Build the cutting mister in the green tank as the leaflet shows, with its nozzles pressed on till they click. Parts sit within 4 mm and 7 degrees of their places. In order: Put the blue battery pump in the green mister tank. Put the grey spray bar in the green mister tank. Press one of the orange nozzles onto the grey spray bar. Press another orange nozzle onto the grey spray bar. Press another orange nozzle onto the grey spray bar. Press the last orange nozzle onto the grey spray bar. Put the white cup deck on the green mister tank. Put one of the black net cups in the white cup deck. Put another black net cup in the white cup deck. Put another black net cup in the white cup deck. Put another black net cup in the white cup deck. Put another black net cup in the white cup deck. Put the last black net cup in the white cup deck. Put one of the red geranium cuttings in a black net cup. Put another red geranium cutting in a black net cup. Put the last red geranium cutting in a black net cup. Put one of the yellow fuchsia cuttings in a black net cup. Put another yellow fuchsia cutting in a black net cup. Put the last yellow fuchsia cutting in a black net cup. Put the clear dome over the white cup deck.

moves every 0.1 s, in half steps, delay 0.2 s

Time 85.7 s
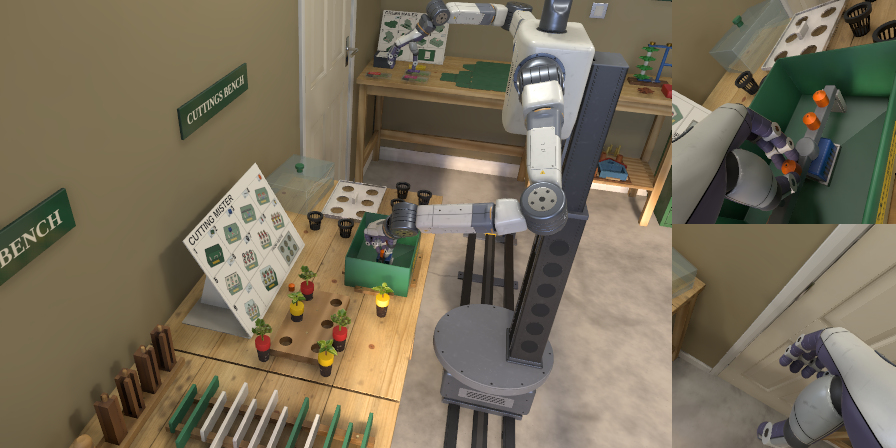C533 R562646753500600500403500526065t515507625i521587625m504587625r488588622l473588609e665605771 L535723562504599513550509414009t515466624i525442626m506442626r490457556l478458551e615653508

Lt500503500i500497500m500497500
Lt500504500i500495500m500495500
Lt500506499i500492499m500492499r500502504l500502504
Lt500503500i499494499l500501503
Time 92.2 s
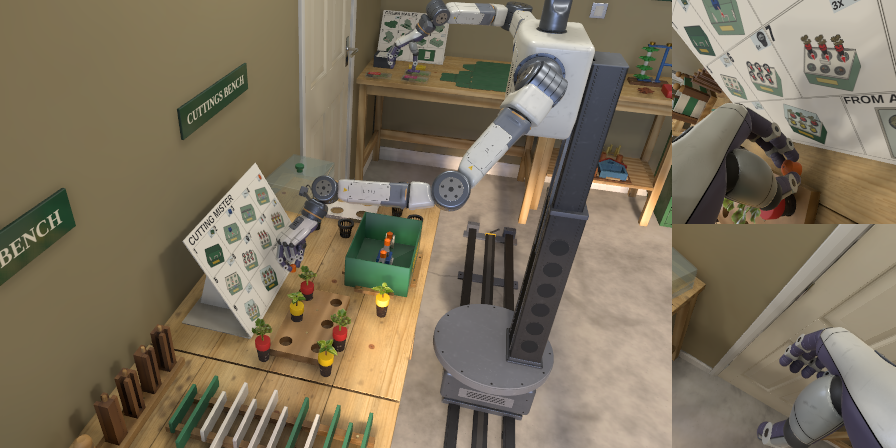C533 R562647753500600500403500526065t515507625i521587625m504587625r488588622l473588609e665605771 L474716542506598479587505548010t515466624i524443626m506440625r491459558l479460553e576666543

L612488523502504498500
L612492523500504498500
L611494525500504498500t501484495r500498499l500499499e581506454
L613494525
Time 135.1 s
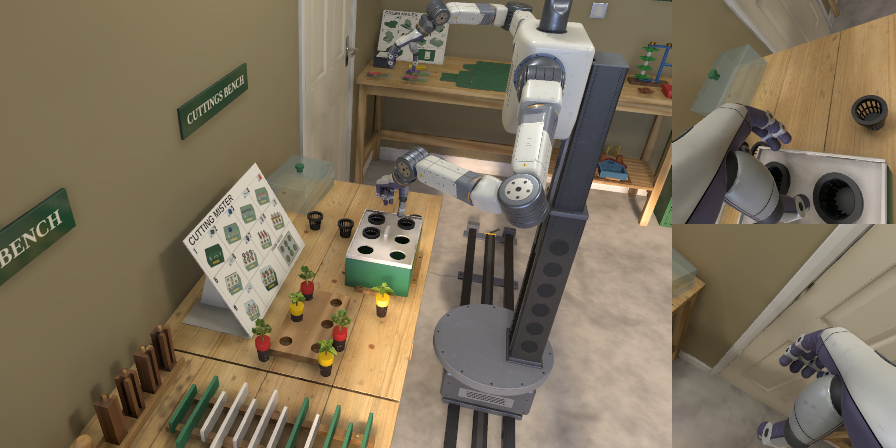C533 R562646753500600500403500526065t515507625i521587625m504587625r488588622l473588609e665605771 L547705597500600500539500408058t515490624i524417626m507417625r490459564l478460557e604652510

L564530575500488500500
L557550565500490500500l500501501
L541564547500492500500
L523566525e539536533
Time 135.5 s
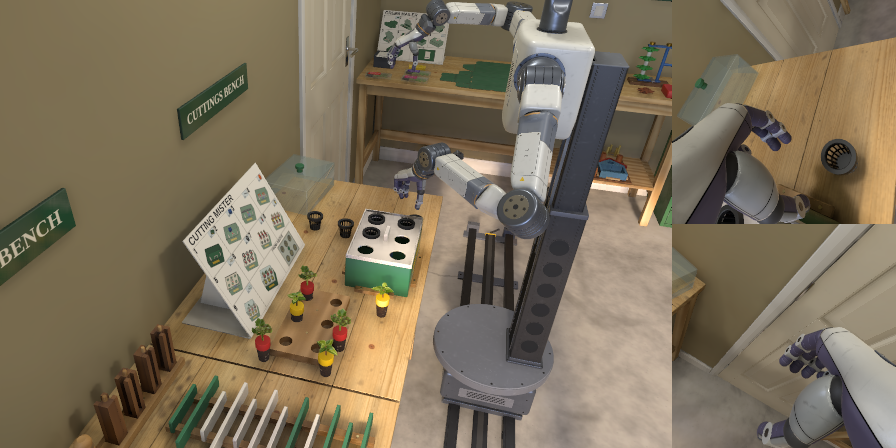C533 R562646753500600500403500526065t515507625i521587625m504587625r488588622l473588609e665605771 L561710613500600500547500412058t515490624i524417626m507417625r490459566l479460559e611667520

L508550508
hold
hold
hold
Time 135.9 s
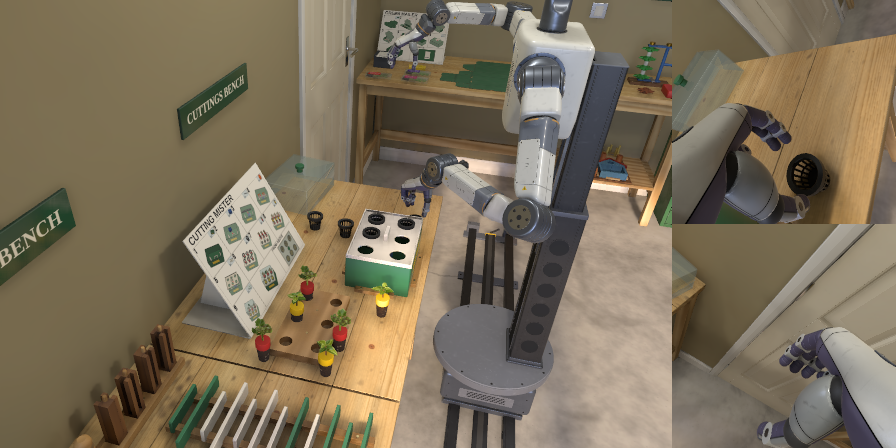C533 R562646753500600500403500526065t515507625i521587625m504587625r488588622l473588609e665604771 L565721617500600500550500413058t515490624i524417626m507417625r490459566l478461560e616672524

L500518500
L500534498
L500540498
L498534498
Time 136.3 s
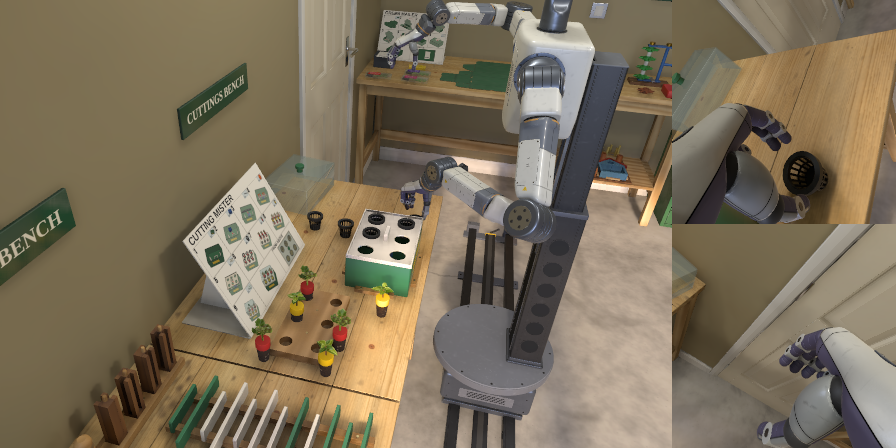C533 R562646753500600500403500526065t515507625i521587625m504587625r488588622l473588609e665604771 L565724617500600500550500413058t515490624i524417626m507417625r490459566l478461560e617672525

L498522500
L500510500
hold
Lt500494500i500506500m500506500
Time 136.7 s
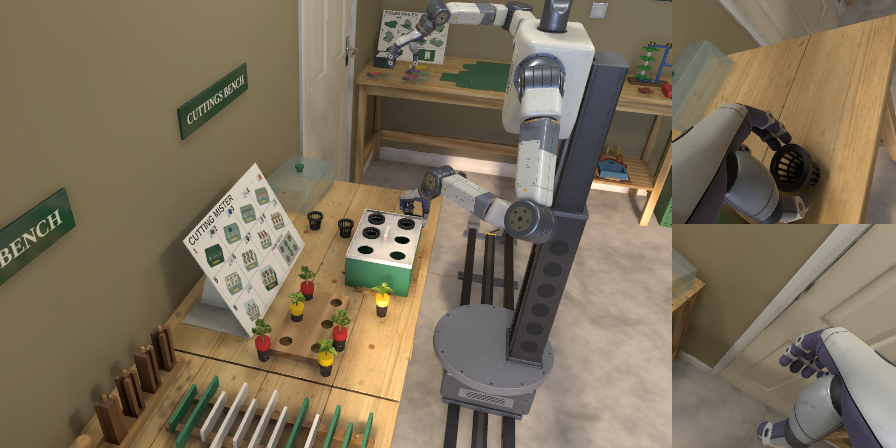C533 R562646753500600500403500526065t515507625i521587625m504587625r488588622l473588609e665604771 L565729617500600500550500413058t515490624i524417626m507417625r490459566l478461560e618673525

Lt500498500i500501500m500501500
Lt500493500i500503500m500503500r500500499l500499499
Lt500496500i500505500m500505500r500501500l501500500
Lt500496500m500505500
Lt500501500i500502500m500505500
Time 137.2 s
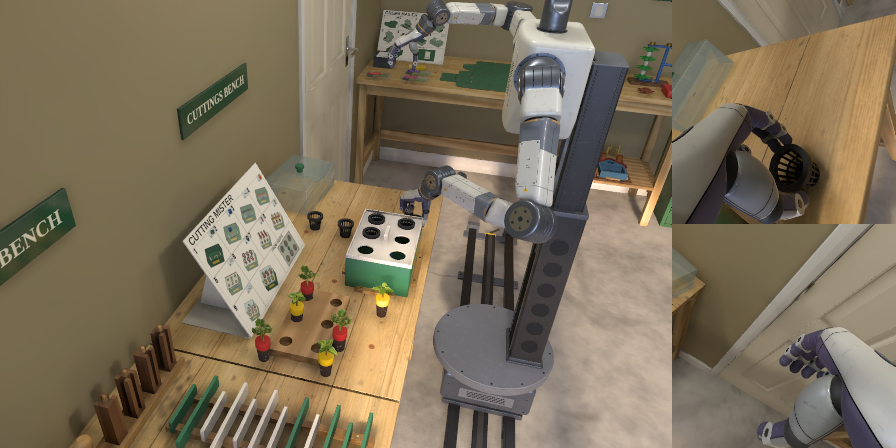C533 R562646753500600500403500526065t515507625i521587625m504587625r488588622l473588609e665604771 L565729617500600500550500413049t515485624i524420626m507421625r490459566l478461559e618673525

Lt500496500m500501500
Lt501491499i499503499m500502499r500499498l500499498
L500496500t501486498i499505499m500503499r500500497l500500497
L500474500t501488498r500500497l501500497
L500446500t500488498i500507499m500506498r500500497l501500497
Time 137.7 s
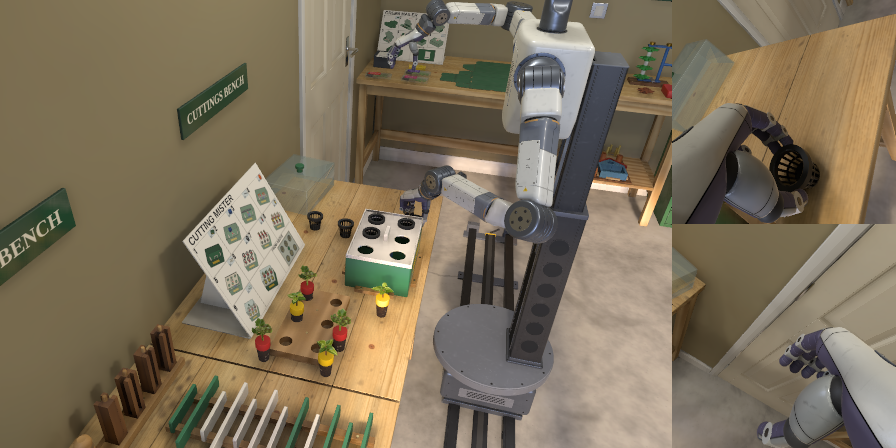C533 R562646753500600500403500526065t515507625i521587625m504587625r488588622l473588609e665604771 L565729617500600500550500413045t515483625i524423625m507423625r490460565l479461558e618673525

L500414500r500500497
L500396498r500500497l500500498
L494386486500502500500r500500497l500500498
L489392468500506500500
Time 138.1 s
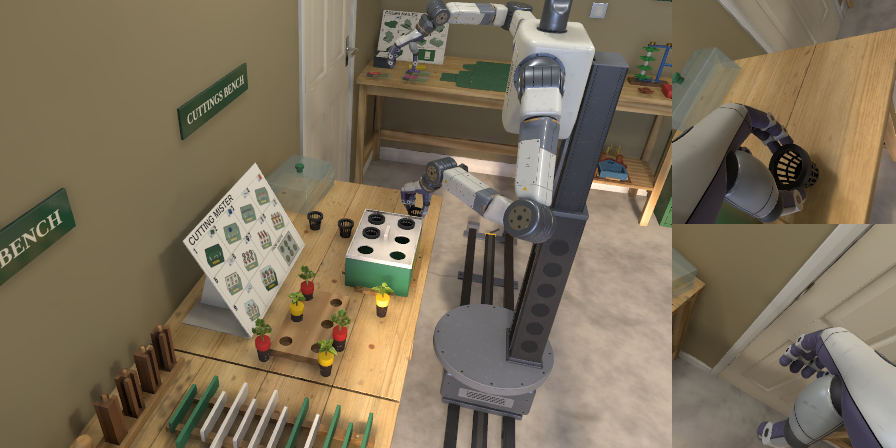C533 R562646753500600500403500526065t515507625i521587625m504587625r488588622l473588609e665604771 L565717617500600500550500413044t515482624i524424625m507424625r490460561l479461555e615670523

L479418438500512500500r500499497l500499498
L472446411500518500500e478388415
L464472393500522498500e490362410
L464486391500522498500t501489498m499506499r499499499l500499499
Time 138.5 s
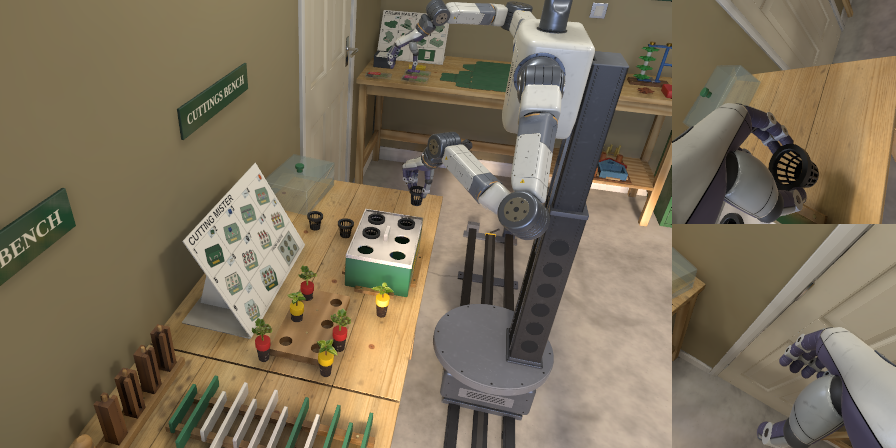C533 R562647753500600500403500526065t515507625i521587625m504587625r488588622l473588609e665605771 L562698609499600500545500411043t515482624i524424625m507424625r490460558l479460553e608655511

L466494401500520500500
L472496415500516500500
L474498423500514500500r500498499l500499499e493402478
L472498421498516500500e516460488
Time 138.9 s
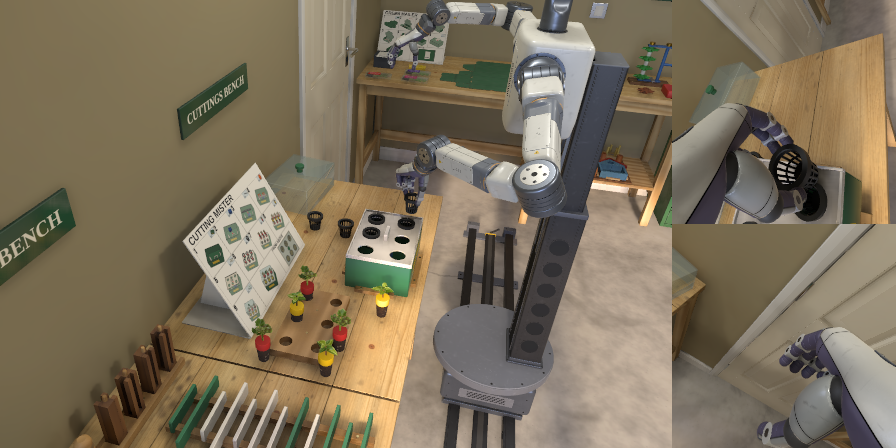C533 R562646753500600500403500526065t515507625i521587625m504587625r488588622l473588609e665604771 L556695588500600500531500405043t515482624i524424625m506424625r490459557l478459551e606626498

L472500415500518498500
L476510423500514500500
L483534444500510500500
L491540472
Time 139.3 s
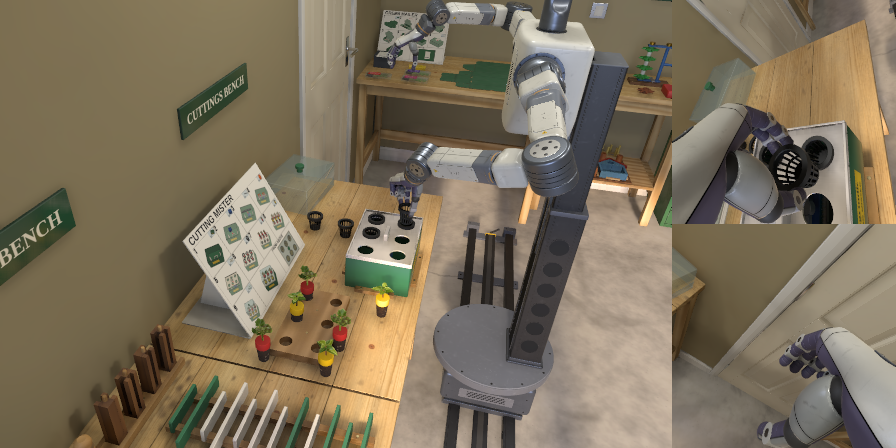C533 R562646753500600500403500526065t515507625i521587625m504587625r488588622l473588609e665604771 L550694572500600500521500402043t515482624i524424625m506424625r490457556l478458551e611624496

L494524490498504500500
hold
hold
hold
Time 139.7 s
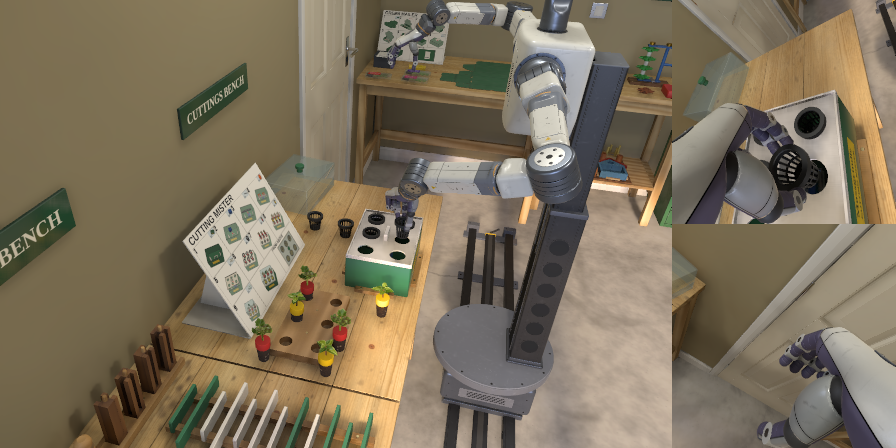C533 R562647753500600500403500526065t515507625i521587625m504587625r488588622l473588609e665604771 L548700567500600500517500401043t515482624i524424625m506424625r490457556l478458551e610625497

hold
hold
L502508498502500500500e504504500
L504516496504500502500e508508500
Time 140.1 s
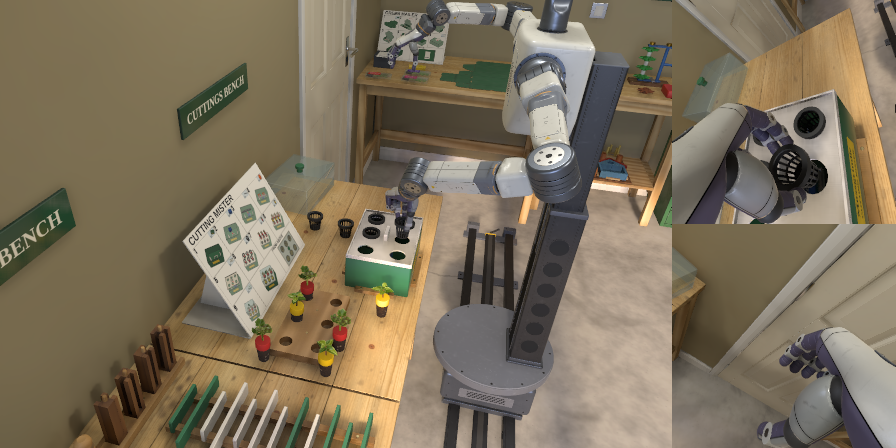C533 R562646753500600500403500526065t515507625i521587625m504587625r488588622l473588609e665604771 L548700567500600500517500401043t515482624i524424625m506424625r490457556l478458551e610625497

L504530496e504512502
L500542500e498518504
L498548500e496528508
L498544502e502536510
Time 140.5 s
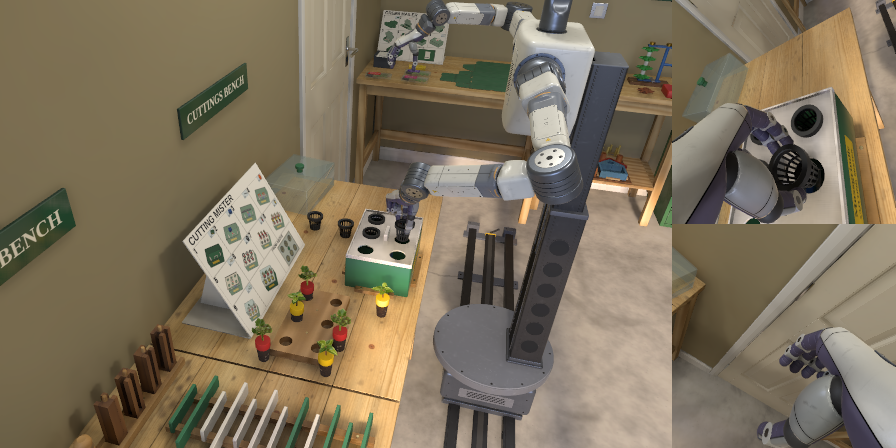C533 R562646753500600500403500526065t515507625i521587625m504587625r488588622l473588609e665604771 L549704566499600501517502401043t515482624i524424625m506424625r490457556l478458551e611627497

L500530500
L502518500t502488499i498506500
hold
hold
